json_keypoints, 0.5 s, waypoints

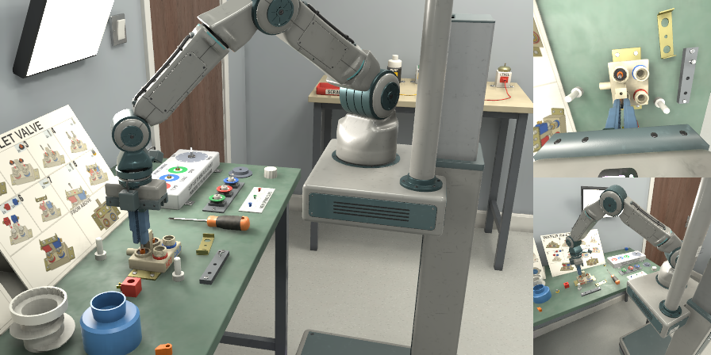R 457 419 69, 0 0 -100, -100 -5 0, 5. Base. Camera -77 1350 603, 26 -90 -36, -96 -28 0
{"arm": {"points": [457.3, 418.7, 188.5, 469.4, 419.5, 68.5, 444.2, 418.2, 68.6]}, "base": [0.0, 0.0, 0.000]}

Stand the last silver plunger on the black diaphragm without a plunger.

{"arm": {"points": [457.6, 418.3, 176.7, 467.0, 418.9, 56.6, 447.0, 417.8, 56.7]}}
